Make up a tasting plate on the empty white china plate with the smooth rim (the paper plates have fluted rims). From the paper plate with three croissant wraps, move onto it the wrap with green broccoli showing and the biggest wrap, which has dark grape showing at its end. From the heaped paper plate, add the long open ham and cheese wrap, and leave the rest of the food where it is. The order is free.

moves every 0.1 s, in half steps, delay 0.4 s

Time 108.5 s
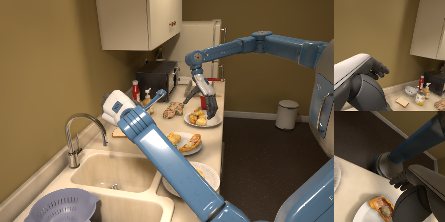C524 R541640570464593504581533452136t522484675i530649677m506649678r482650672l460646646e637558615 L466595464515555582580542458136t521515675i530352677m506351678r482350673l460353646e557633346

hold
hold
hold
hold
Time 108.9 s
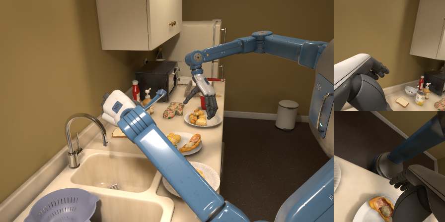C524 R541640570464593504581533452136t522484675i530649677m506649678r482650672l461645647e637558615 L466595464515555582580542458136t521515675i530352677m506351678r482350673l460353646e557633346

hold
hold
hold
hold
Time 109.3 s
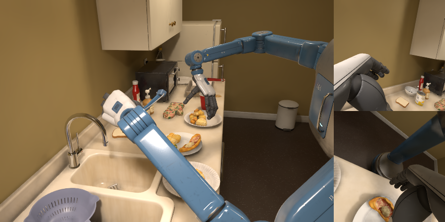C524 R541640570464593504581533452136t522484675i530649677m506649678r482650672l461645647e637558615 L466595464515555582580542458136t521515675i530352677m506351678r482350673l460353646e557633346

done
